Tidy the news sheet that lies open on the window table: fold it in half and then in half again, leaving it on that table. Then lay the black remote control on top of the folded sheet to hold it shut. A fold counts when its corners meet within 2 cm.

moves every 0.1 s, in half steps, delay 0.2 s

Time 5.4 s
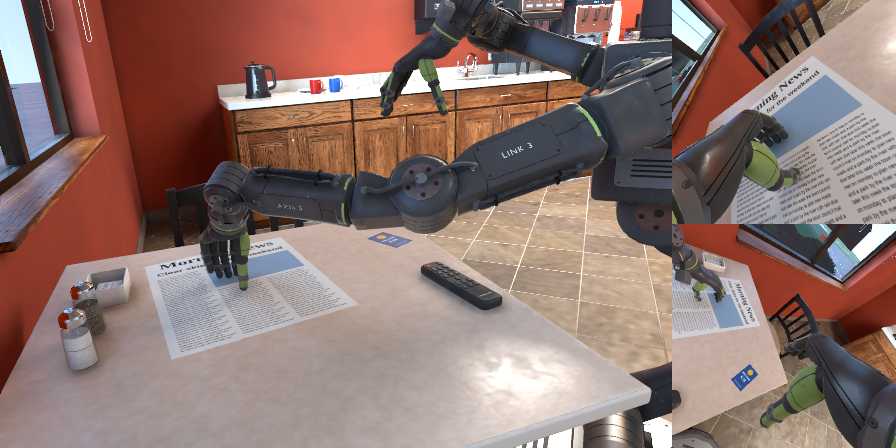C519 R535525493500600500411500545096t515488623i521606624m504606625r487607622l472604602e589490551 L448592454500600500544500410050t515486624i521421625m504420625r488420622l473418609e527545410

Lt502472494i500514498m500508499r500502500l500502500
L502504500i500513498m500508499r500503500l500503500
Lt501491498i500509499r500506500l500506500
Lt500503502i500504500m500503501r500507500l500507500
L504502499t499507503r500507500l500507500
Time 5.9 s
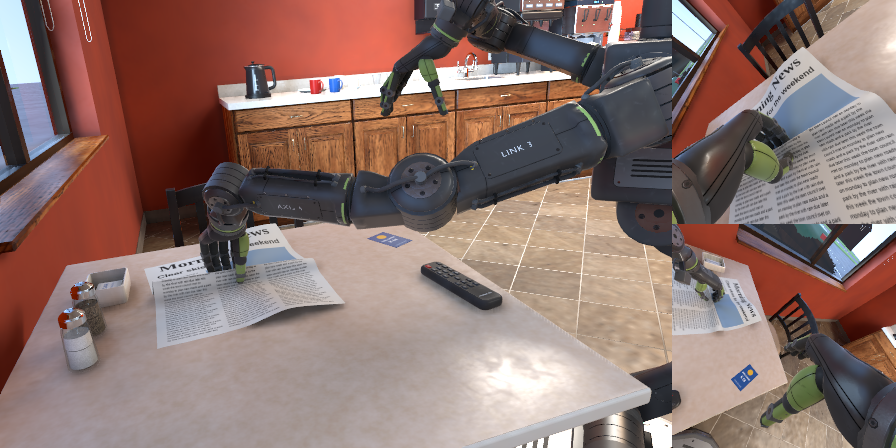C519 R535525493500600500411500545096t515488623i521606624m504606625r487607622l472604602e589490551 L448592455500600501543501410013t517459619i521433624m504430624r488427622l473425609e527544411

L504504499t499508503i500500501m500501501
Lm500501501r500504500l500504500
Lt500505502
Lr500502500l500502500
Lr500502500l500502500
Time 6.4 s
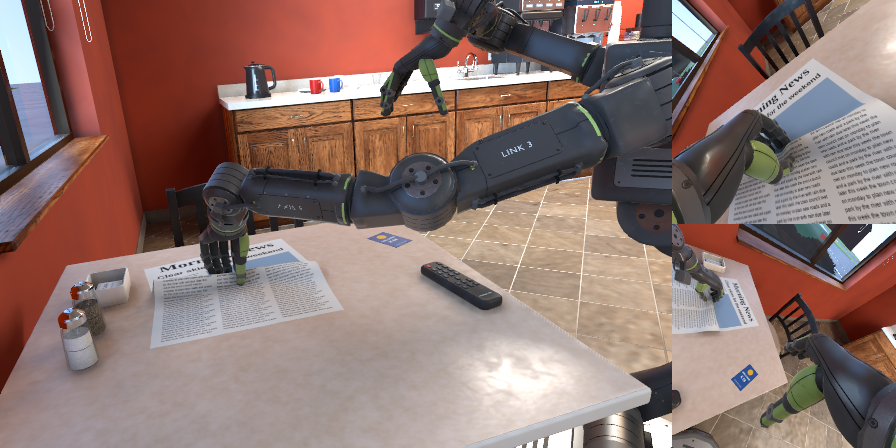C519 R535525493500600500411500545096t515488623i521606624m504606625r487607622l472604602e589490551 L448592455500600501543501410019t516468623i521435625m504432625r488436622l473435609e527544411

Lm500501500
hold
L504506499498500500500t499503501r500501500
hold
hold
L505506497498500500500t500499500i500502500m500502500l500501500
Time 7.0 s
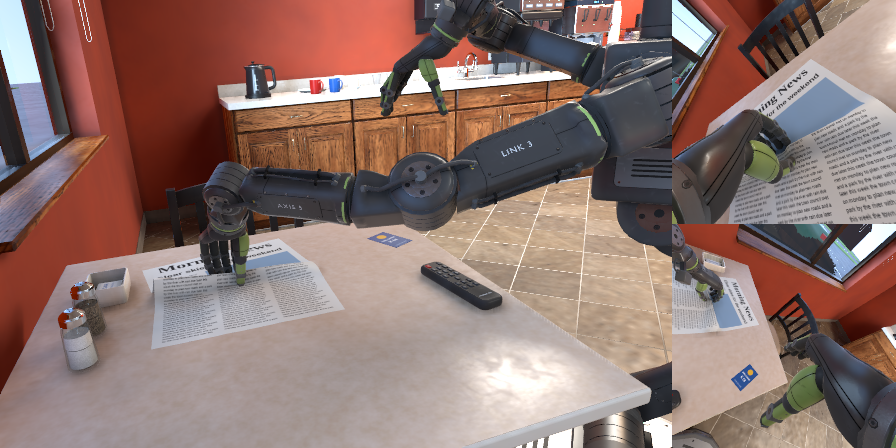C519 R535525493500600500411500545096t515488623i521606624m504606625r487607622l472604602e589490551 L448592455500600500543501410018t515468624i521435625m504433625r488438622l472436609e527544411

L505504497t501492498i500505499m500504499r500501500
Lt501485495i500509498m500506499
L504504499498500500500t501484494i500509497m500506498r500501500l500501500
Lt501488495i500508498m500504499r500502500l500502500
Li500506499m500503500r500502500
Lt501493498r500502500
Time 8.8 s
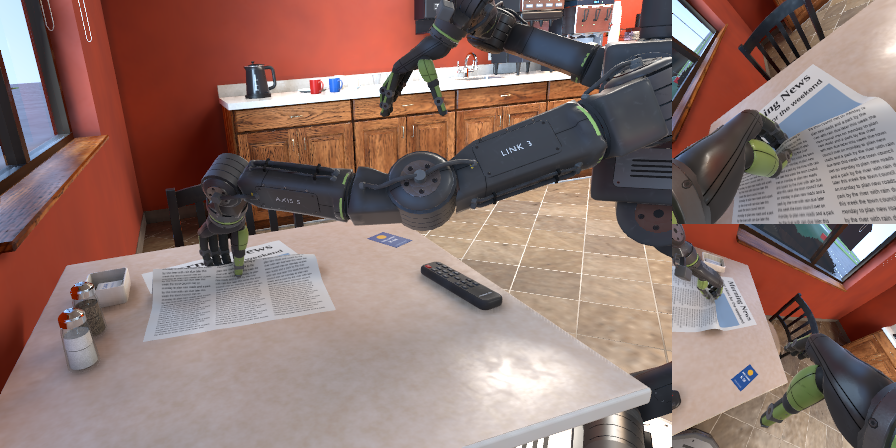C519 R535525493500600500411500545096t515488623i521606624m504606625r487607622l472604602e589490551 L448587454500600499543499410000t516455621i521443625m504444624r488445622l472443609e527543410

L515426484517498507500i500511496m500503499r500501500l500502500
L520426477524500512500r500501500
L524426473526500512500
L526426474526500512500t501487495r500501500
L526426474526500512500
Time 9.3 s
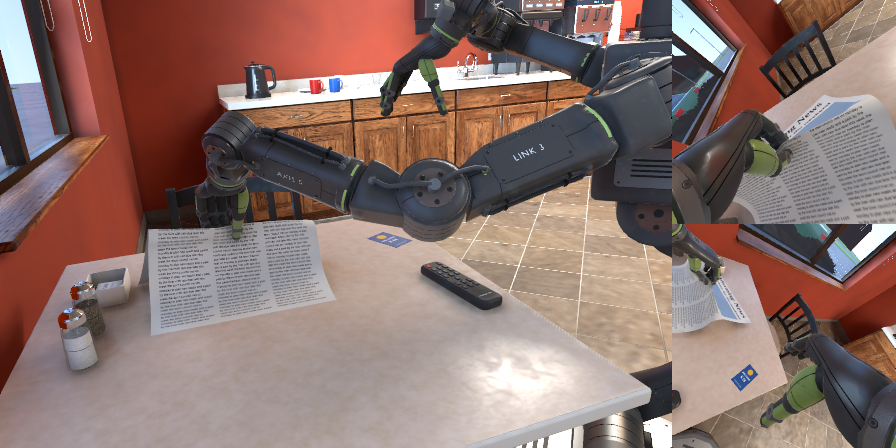C519 R535525493500600500411500545096t515488623i521606624m504606625r487607622l472604602e589490551 L451566450493599514543516411000t516455622i521443625m504445624r488447621l472446609e529545396

L524428473526500512500m500503499
L524428473526500512500i499512496r500501500
L520444479521500509500t501487494
L510472489l501501500
Lm501504499
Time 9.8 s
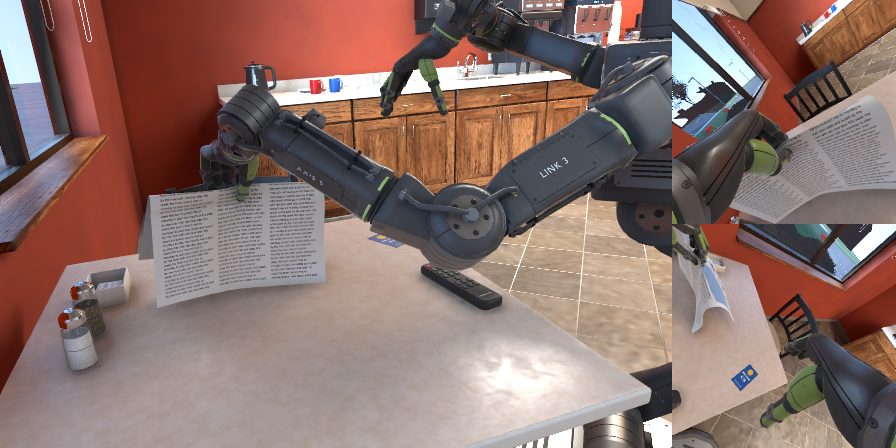C519 R535525493500600500411500545096t515488623i521606624m504606625r487607622l472604602e589490551 L457549444482592535540539417000t516455622i521442626m504445624r488448621l472446609e534549386

L502498502500500500500
Li500513495r500501500
Lt501486494
hold
hold
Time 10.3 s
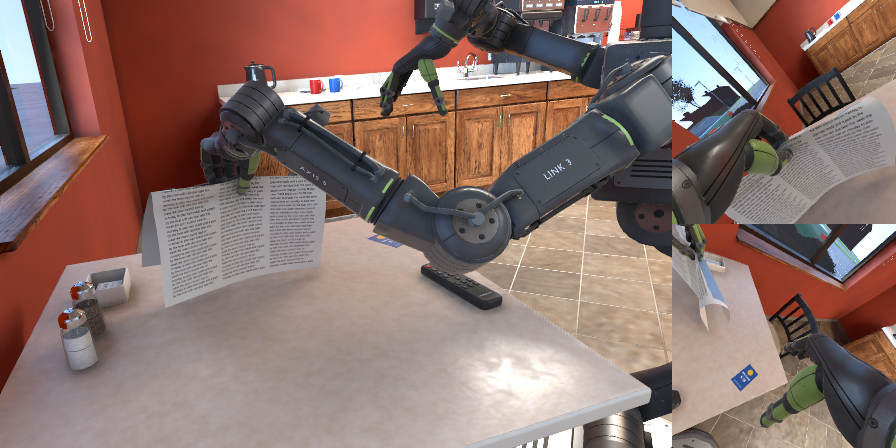C519 R535525493500600500411500545096t515488623i521606624m504606625r487607622l472604602e589490551 L457547444482591537540542418000t516455622i521443626m505446624r488449621l473447609e535549385

Ll500501500
hold
hold
hold
hold
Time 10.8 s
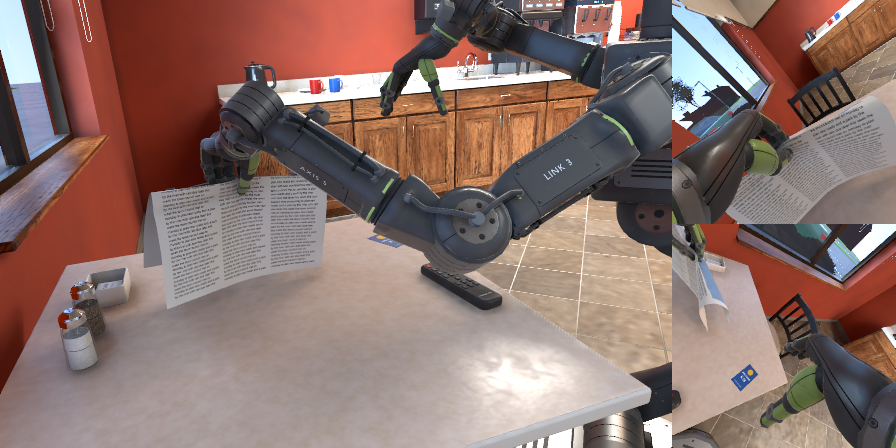C519 R535525493500600500411500545096t515488623i521606624m504606625r487607622l472604602e589490551 L457547444482591537540541418000t517455622i522443626m505446625r488449621l473448609e535549384

hold
L509498493515500506500e517518480
L517498484528500513500
L520500477532500517500
L519498481532500517500
L519500483534500517500
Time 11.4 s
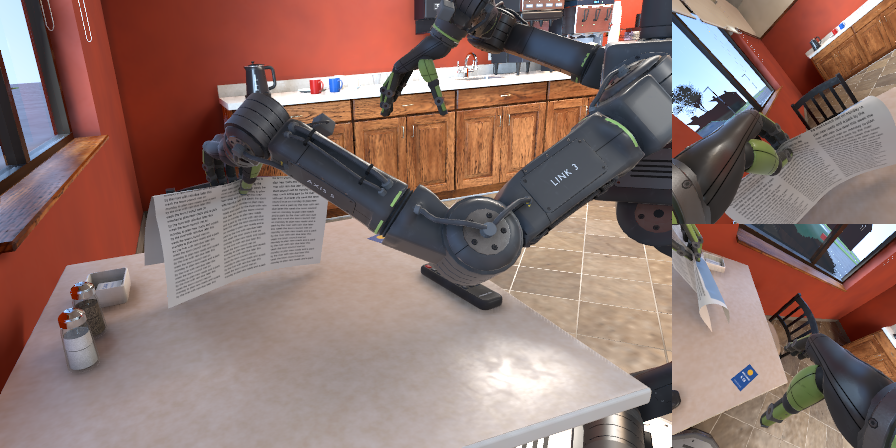C519 R535525493500600500411500545096t515488623i521606624m504606625r487607622l472604602e589490551 L459547442476584549537554425000t517455622i522443626m505446625r488449621l473448609e540556379

L519500483534500515500
L517502482532500515500
L517500482532500517500
L519502483532500517500
L519502483532500515500
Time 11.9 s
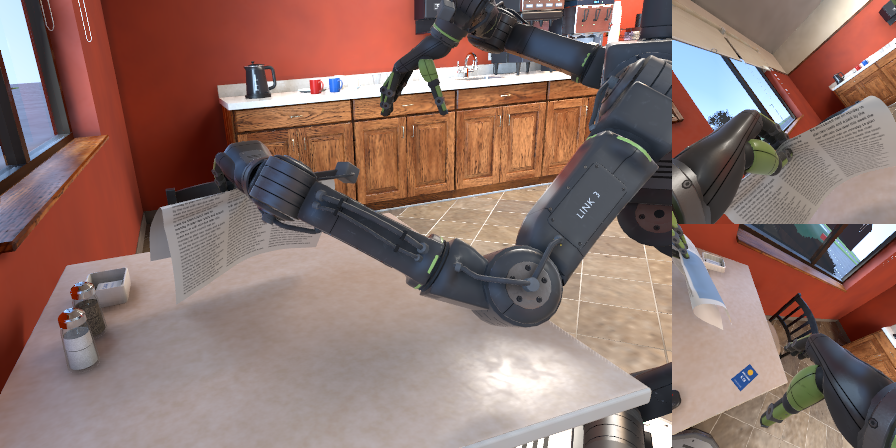C519 R535525493500600500411500545096t515488623i521606624m504606625r487607622l472604602e590490551 L462547438465561571527579445000t517455622i522443626m505446624r488449621l473448609e550570381

L517506484534500515500
L517510484532500515500
L515522484520500511500
L513530484509500505500
L513536484504500503500
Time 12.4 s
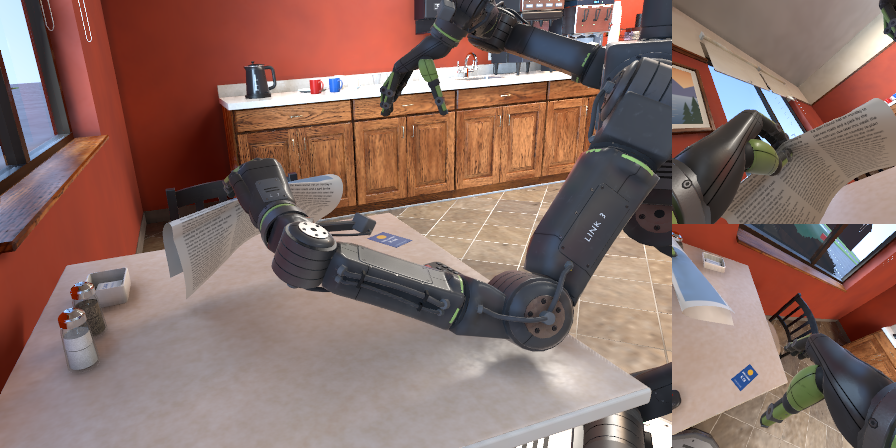C519 R535525493500600500411500545096t515488623i521606624m504606625r487607622l472604602e589490551 L466547433458534584516594469000t517455622i522443626m505446624r488449621l473448609e556579389

L513542484504500501500
L512548486504502501500
L502496500500500500500
hold
R502496500
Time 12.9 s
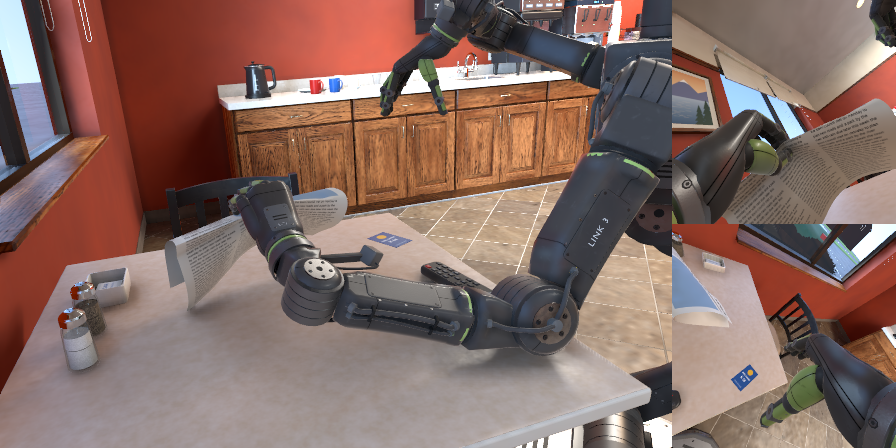C519 R535525493500600500411500545096t515488623i521606624m504606625r487607622l472604602e589490551 L467552430456529585512596474000t517455622i522443626m505446624r488449621l473448609e559582390

hold
hold
R502498500 L504498501
hold
hold
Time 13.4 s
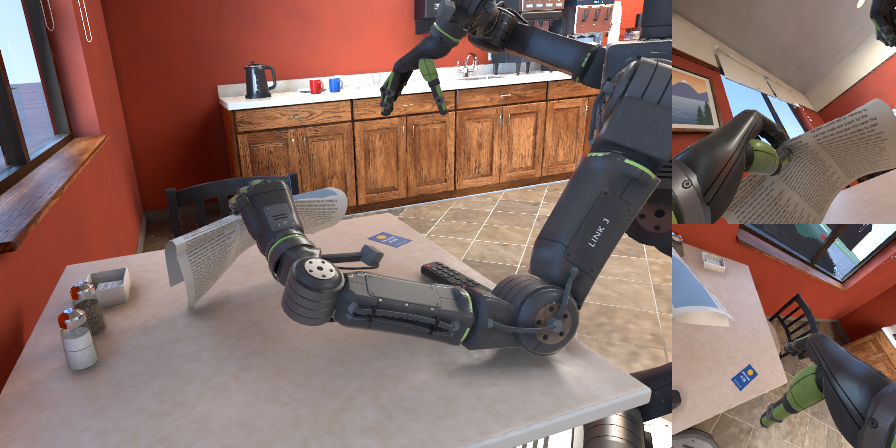C519 R535525493500600500411500545096t515488623i521606624m504606625r487607622l472604602e589490551 L467552429456528585512596474000t517455622i522443626m505446624r488449621l473448609e559582390

hold
L502500502
hold
hold
hold
hold
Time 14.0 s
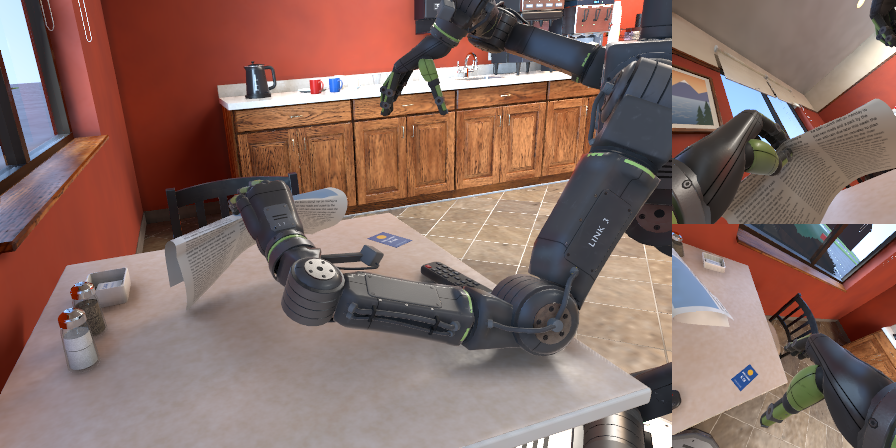C519 R535525493500600500411500545096t515488623i521606624m504606625r487607622l472604602e589490551 L467552429456528585512596474000t517455622i522443626m505446624r488449621l473448609e559582390

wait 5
R504490501e500492500 L504490501e500490500
R504474501e500476500 L504474501e500474500
R502456502e500460500 L502454500e498460500
R502448502e500454498 L502446502e496454497
R504448501e500454498 L504444503e498454498
R504450501e498454498 L504448501e498456500
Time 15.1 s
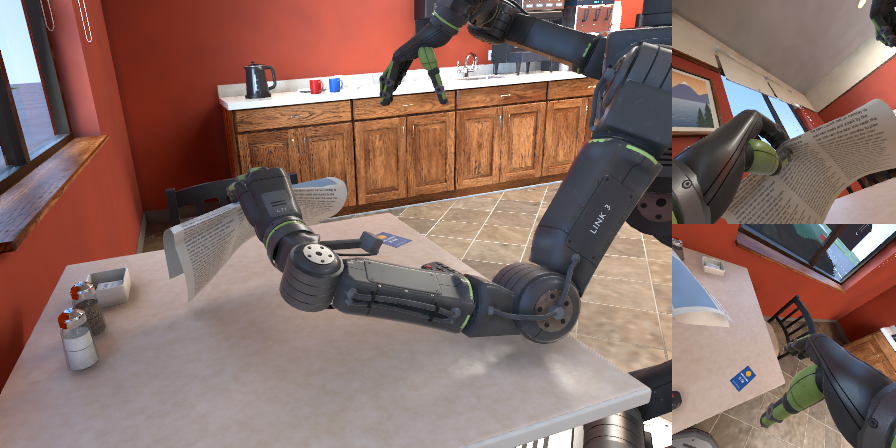C519 R535518493500600500411500545096t515488623i521606624m504606625r487607622l472604602e590485551 L467546429456529585512596474000t517455622i522443626m505446624r488449621l473448609e559577390

R504460501e498458498 L502458500e500458502
R502474500e496470499 L502474500e501464504
hold
hold
R504500501
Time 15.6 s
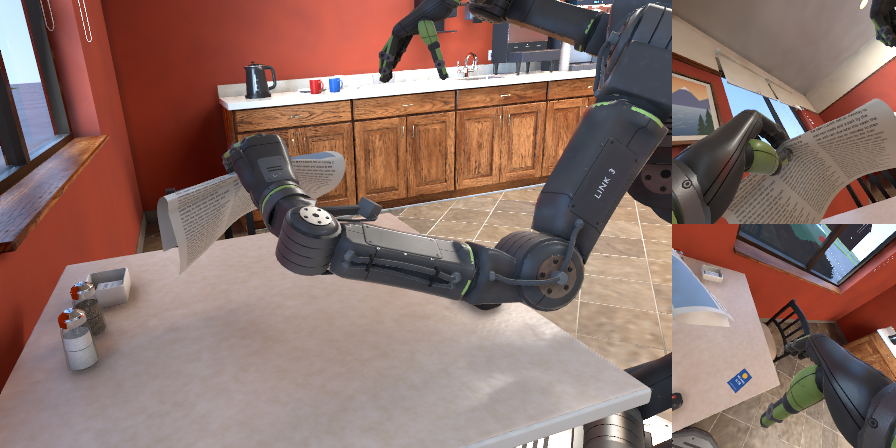C519 R535508493500600500411500545096t515488623i521606624m504606625r487607622l472604602e590474551 L467536429456529585512596474000t517455622i522443626m505446624r488449621l473448609e559566390

hold
hold
hold
hold
hold
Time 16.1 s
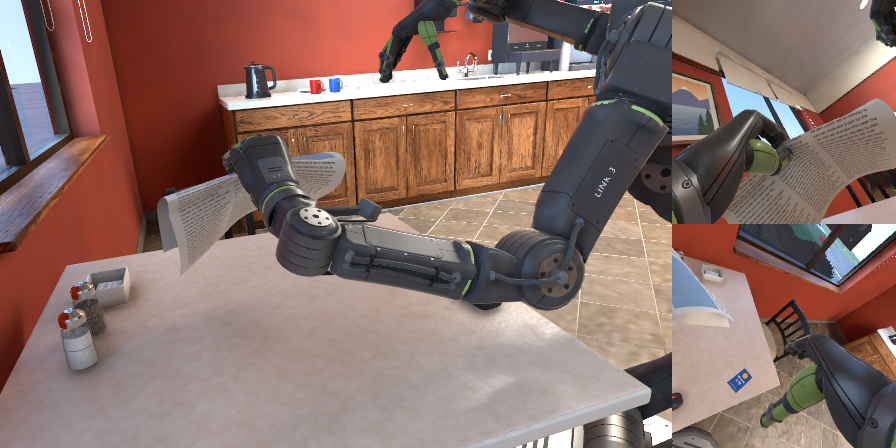C519 R535509493500600500411500545096t515488623i521606624m504606625r487607622l472604602e589473551 L467536429456529585512596474000t517455622i522443626m505446624r488449621l473448609e559565390

hold
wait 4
L498514514
L492532527502500500500
L490540535504502501500
L491538533
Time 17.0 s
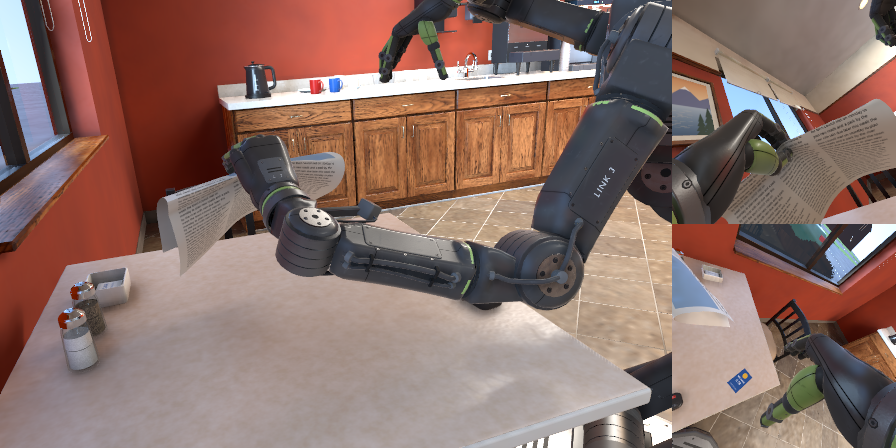C519 R535509493500600500411500545096t515488623i521606624m504606625r487607622l472604602e589473551 L467539431456529585512596474000t517455622i522443626m505446624r488449621l473448609e559566393

L492540527502502502500
L495540519
L501542506502500500500
L509542493
L513538480498500500500
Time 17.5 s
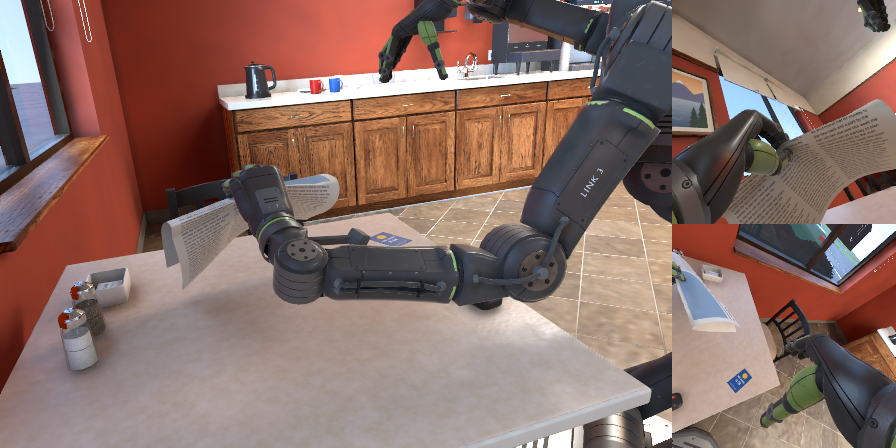C519 R535509493500600500411500545096t515488623i521606624m504606625r487607622l472604602e589473551 L464550438457526587511597476000t517455622i522443626m505446624r488449621l473448609e557566399

L516530472496500499500
L517526470
L517524470498500498500
L517524470496500497500
L516526472494500497500
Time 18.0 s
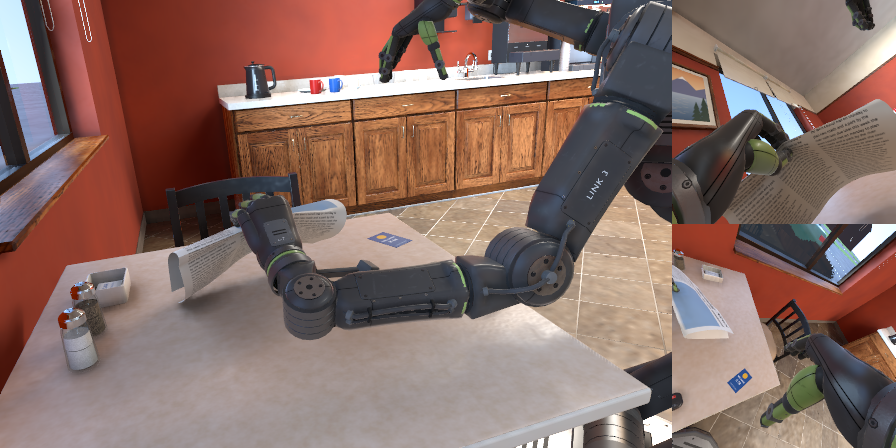C519 R535509493500600500411500545096t515488623i521606624m504606625r487607622l472604602e589473551 L467559432457527586511596476000t517455622i522443626m505446624r488449621l473448609e559567397

L516530472492500497500
L516532474487500494500
L516534476485500494500
L516536476485500494500
L514536476485500494500
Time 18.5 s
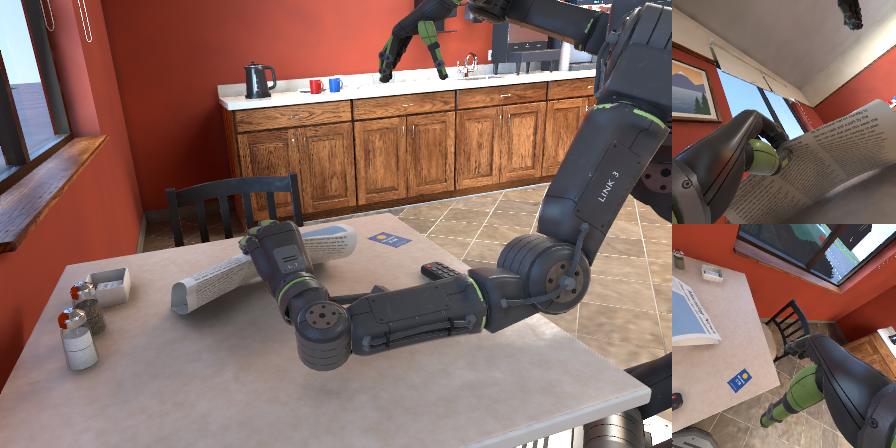C519 R535509493500600500411500545096t515488623i521606624m504606625r487607622l472604602e589473551 L470568424458534584515594469000t517455622i522443626m505446624r488449621l473448609e563568392

L514536478483500491500e509494471
L513536482480500489500i498513495e509494469
L511536483478500488500
L508536487476500488500
L508534489476500488500
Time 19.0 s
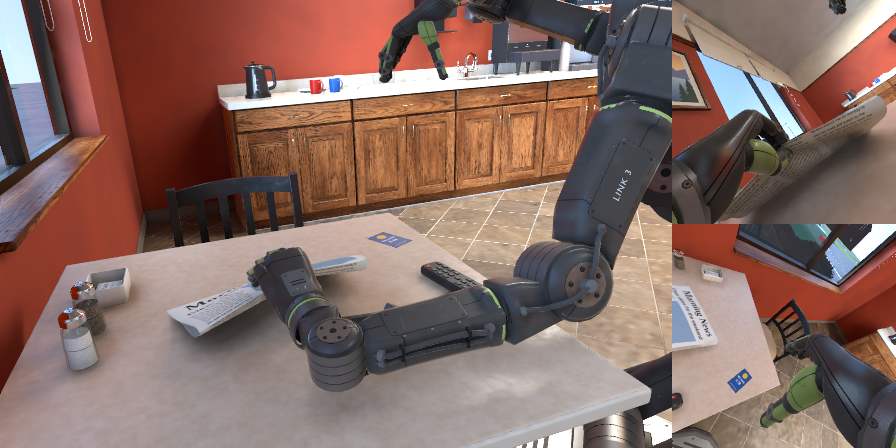C519 R535509493500600500411500545096t515488623i521606624m504606625r487607622l472604602e589474551 L474580418462552576523585453000t517454622i522443626m505446625r488449621l473448609e566567384

L505520493485500494500
hold
hold
hold
hold
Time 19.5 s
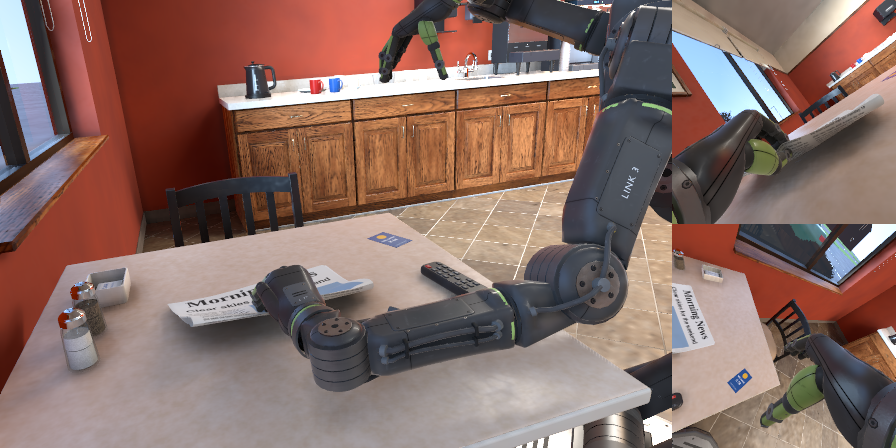C519 R535509493500600500411500545096t515488623i521606624m504606625r487607622l472604602e589474551 L475587415466564569528577443000t516454622i521443626m505446625r488449621l473448609e567566381

hold
hold
hold
hold
hold
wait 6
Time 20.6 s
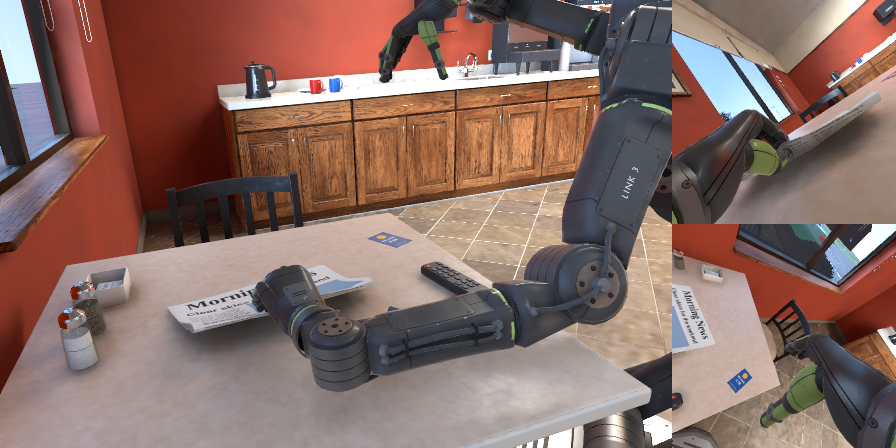C519 R535509493500600500411500545096t515488623i521606624m504606625r487607622l472604602e589474551 L475587415466564569528577443000t516454622i521443626m505446625r488449621l473448609e567566381

hold
hold
hold
hold
hold
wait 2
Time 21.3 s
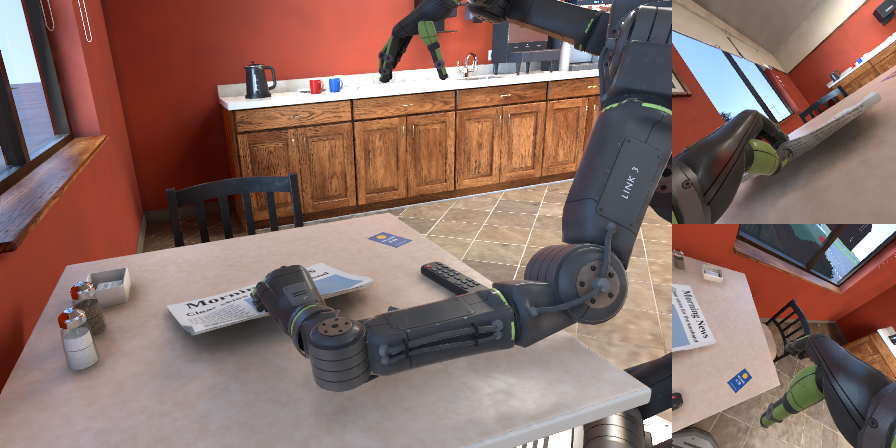C519 R535509493500600500411500545096t515488623i521606624m504606625r487607622l472604602e589474551 L475587415466564569528577443000t516454622i521443626m505446625r488449621l473448609e567566381

hold
hold
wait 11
Lt501487494
Lt500495497i499506497m499498499r499495501l499495501
Lt499510501i500496499m499491500r500489500l499490500
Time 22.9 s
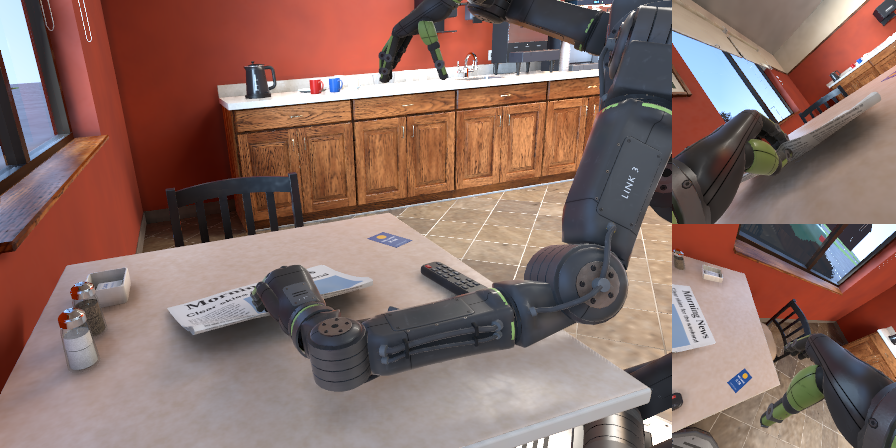C519 R535509493500600500411500545096t515488623i521606624m504606625r487607622l472604602e589474551 L475587415466564569528577443000t516454622i521443626m505446625r488449621l473448609e567566381

Lt499519503i500490500m500487501r500486500l498484500
Lt499521503i500488500m500488501l500490500
Li500492501r500491500l500492500
Lt500505500l501495500
hold
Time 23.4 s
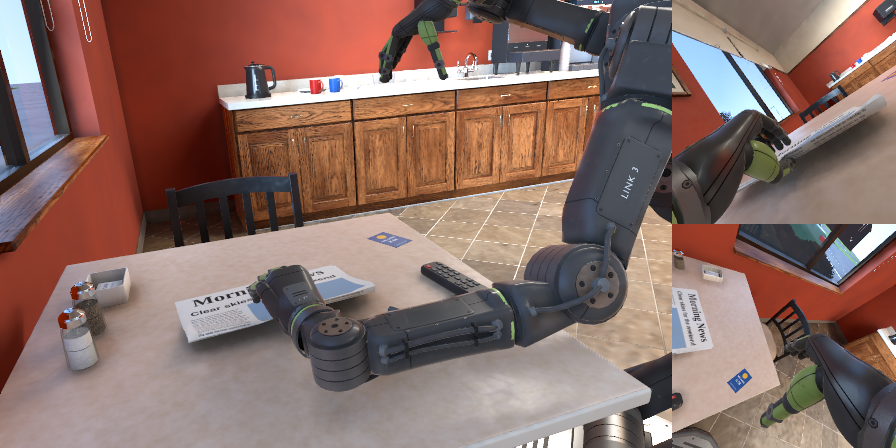C519 R535509493500600500411500545096t515488623i521606624m504606625r487607622l472604602e589474551 L475587415466564569528577443024t515472624i521433625m504433625r487435622l471433610e567566381

L505496497t500502500i500498500m500498500r500496500l501495500
L513492480m500498500r500497500
L522488463t500505500i500495500m500496500r500496500l500495500
L525482457r500497500
L520476461498500500500t500506500i500494500m500494500r500494500l500495500
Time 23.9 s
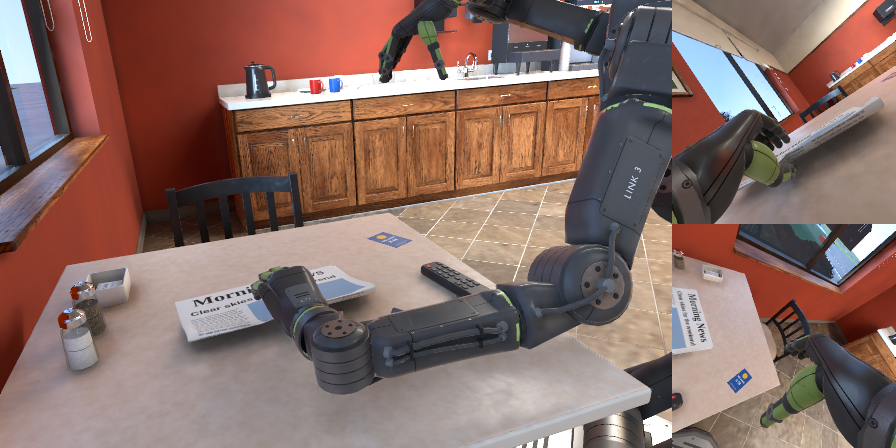C519 R535509493500600500411500545096t515488623i521606624m504606625r487607622l472604602e589473551 L476586412466564569528577443032t515477624i521430626m504430625r487429622l473427610e568566380

L514462474489500494500l500496500
L510450485481500491500t500506500i500495500m500494500r500494500l500494500
L507440491479500491500t500505500i500495500m500495500r500495500l500495500
L505436495479500491500t500506500i500495500m500494500r500495500l500495499
L503434496479500491500t500506500i500494500m500494500r500495500l500495499e495460455
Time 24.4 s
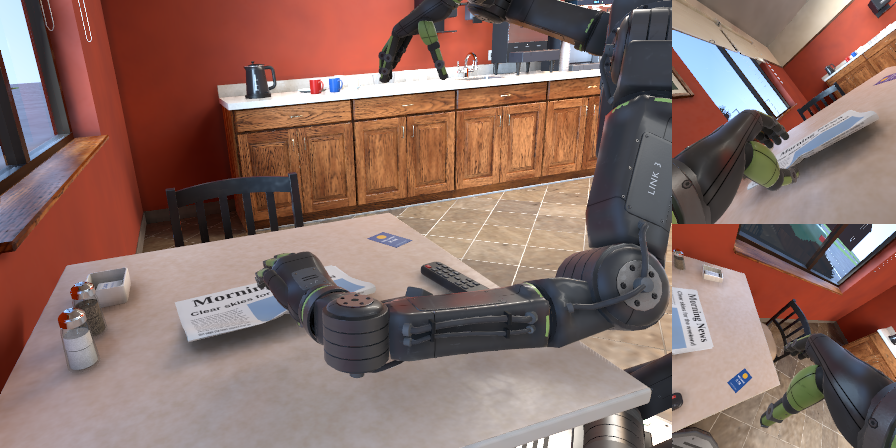C519 R535509493500600500411500545096t515488623i521606624m504606625r487607622l472604602e589474551 L480578404469572562532570436047t515484624i521422626m504422625r487421622l472419610e573564372

L505440497481500491500m500496500
L504464499
L504486501
L502496500500500500500
hold
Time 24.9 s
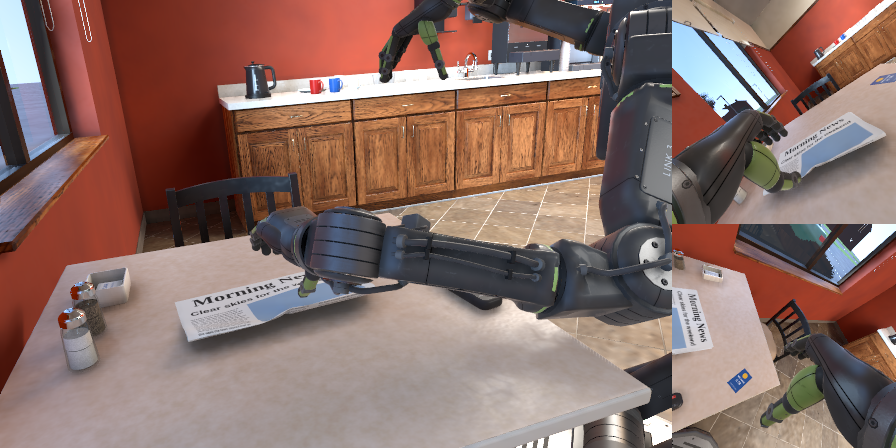C519 R535509493500600500411500545096t515488623i521606624m504606625r487607622l472604602e589474551 L481566403474582551536557427060t515491624i521416626m504416625r487416622l472413609e572555362

hold
Lt500503500i499496500m500506498r500501500
Lt500510501i497489501m500522488r500517494l502509501
Lt500517500i495486500m502538467r501536478l505532494
Lt500518498i495486498m502533460r503541455l507547472
Li497489497m502518466r503526452l505537455
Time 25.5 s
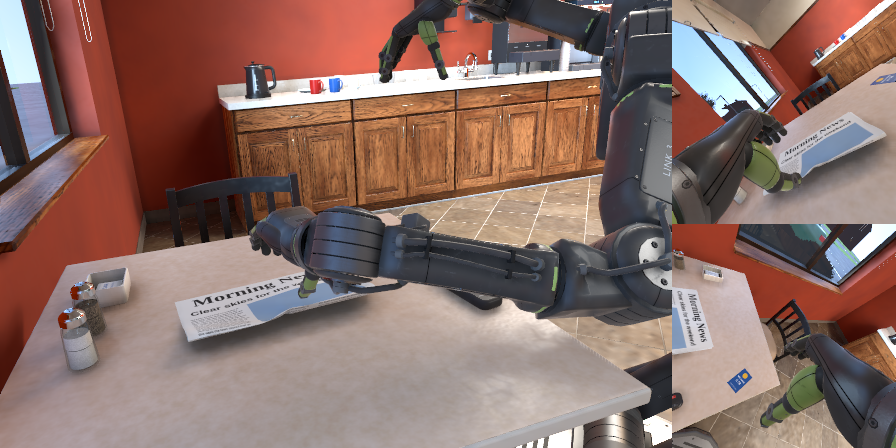C519 R535509493500600500411500545096t515488623i521606624m504606625r487607622l472604602e589473551 L481565403474582551536557427063t515497625i519408627m504431618r487426619l473418609e572555362

Lm501504480l503516461
Ll500500478
Lm500500495l500499494
Lr500500499
Lr500500499l500500498
